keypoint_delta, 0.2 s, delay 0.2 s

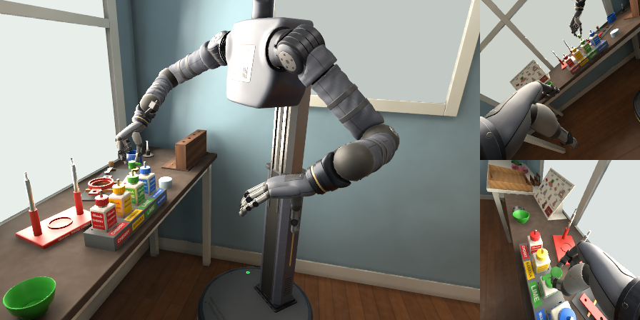R -367 370 1009, 19 94 -29, -84 0 -55, 11, tips 15 28 124, 15 64 125, 6 45 62, -10 43 56, -22 42 51. L 81 347 602, -25 97 8, 92 26 -29, 96, tips 15 12 123, 21 -106 124, 4 -106 125, -13 -107 122, -28 -104 102. Base. Camera 1362, 1 33 94, 100 -4 0

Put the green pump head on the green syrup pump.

R498510502491500494510500506t501511497i502488497r500500500l500500500 L500500500 B500500500
